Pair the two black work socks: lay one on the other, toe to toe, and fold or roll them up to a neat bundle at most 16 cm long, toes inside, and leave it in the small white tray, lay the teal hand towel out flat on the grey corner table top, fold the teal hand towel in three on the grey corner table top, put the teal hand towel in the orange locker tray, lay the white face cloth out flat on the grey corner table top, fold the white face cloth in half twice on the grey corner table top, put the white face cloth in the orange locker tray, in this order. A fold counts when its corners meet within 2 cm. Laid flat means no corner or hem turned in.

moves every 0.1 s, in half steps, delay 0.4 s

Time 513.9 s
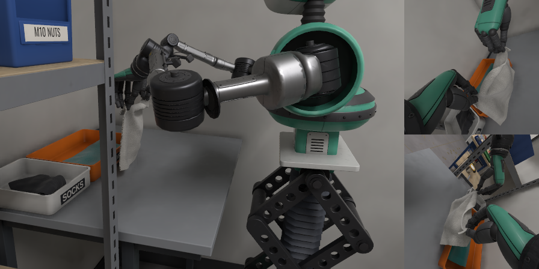C517 R454557545475597506468497405000t515541625i523553625m509555627r488543619l472549609e546535589 L445557504480597511568522430000t516462625i522448626m506449626r488453622l473451609e490530399

R526512497 L526510491
R552524492 L551524484
R569536489 L567536481
R571540487500500502500e565502529 L569542481
R569552489e567498527 L567554481
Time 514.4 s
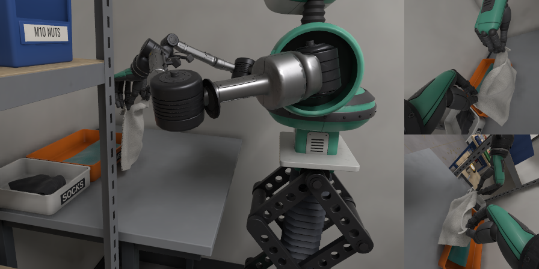C517 R454557545475597506468497405000t515541625i523553625m509555627r488543619l472549609e546535589 L445557504480597511568522430000t516462625i522448626m506449626r488453622l473451609e490530399

R565560489 L563562483
R563566487 L563564485
R563566487 L563566485
R563564487 L563564485e521526481
R563562487500500498500 L561564485e519524485
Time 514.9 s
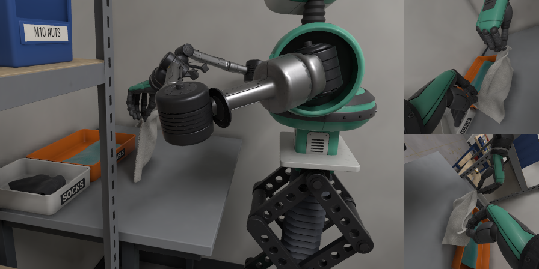C517 R470566542474596506468497405000t515541625i523553625m509555627r488543619l472549609e561536596 L460566499480597511568522430000t516462625i522448626m506449626r488453622l473451609e494536392

R561560487498500496500 L559560487498500498500
R557558489498500494500 L557558487496500494500
R553556488498500494500 L555556486
R555556488498500494500 L555556486498500494500
R555556486498500494500 L555556486498500494500
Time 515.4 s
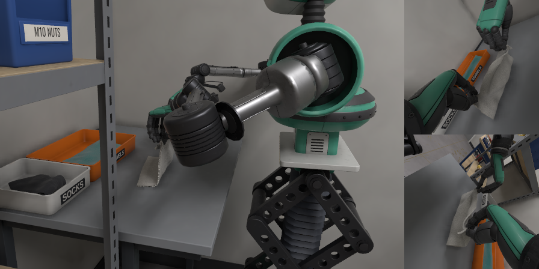C517 R486582539475597506468497405000t515541625i523553625m509555627r488543619l472549609e576535600 L476583495480597511568522430000t516462625i522448626m506449626r488453622l473451609e500543386

R555554488498500494500 L555556488498500494500
R555556488498500494500 L555556486498500494500
R553552488500500494500 L553552488498500494500
R534534492 L532532491e512510497
L514512497e502500500
